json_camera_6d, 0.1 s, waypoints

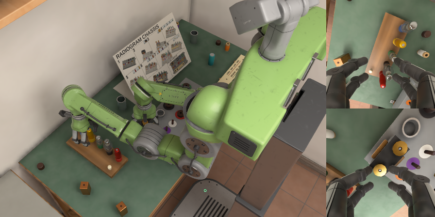R -77 74 1450, -1 59 81, 100 -6 5, 31, tips 18 -23 147, 18 24 147, -18 23 146, -18 -23 147. L -309 109 1347, 0 58 81, 31 -77 56, 50, tips 18 33 147, 18 -33 147, -18 -33 147, -18 33 147. Base. Camera 1341, 1 -59 -81
{"right": {"position": [-0.077, 0.074, 1.450], "rotation": [-0.078, -0.806, 0.586, 0.997, -0.059, 0.051], "gripper": 0.031, "thumb": [0.018, -0.023, 0.147], "index": [0.018, 0.024, 0.147], "middle": [-0.018, 0.023, 0.146], "ring": [-0.018, -0.023, 0.147]}, "left": {"position": [-0.309, 0.109, 1.347], "rotation": [-0.951, -0.253, 0.179, 0.310, -0.771, 0.557], "gripper": 0.050, "thumb": [0.018, 0.033, 0.147], "index": [0.018, -0.033, 0.147], "middle": [-0.018, -0.033, 0.147], "ring": [-0.018, 0.033, 0.147]}, "base": [0.000, 0.000, 0.000]}

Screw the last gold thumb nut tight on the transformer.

{"right": {"position": [-0.064, 0.068, 1.453], "rotation": [-0.754, -0.534, 0.382, 0.657, -0.607, 0.448], "gripper": 0.032, "thumb": [0.018, -0.023, 0.147], "index": [0.018, 0.024, 0.147], "middle": [-0.018, 0.023, 0.146], "ring": [-0.018, -0.023, 0.146]}, "left": {"position": [-0.309, 0.109, 1.348], "rotation": [-0.950, -0.256, 0.181, 0.314, -0.769, 0.557], "gripper": 0.050, "thumb": [0.018, 0.034, 0.146], "index": [0.018, -0.033, 0.147], "middle": [-0.018, -0.033, 0.147], "ring": [-0.018, 0.033, 0.147]}, "base": [0.000, 0.000, 0.000]}
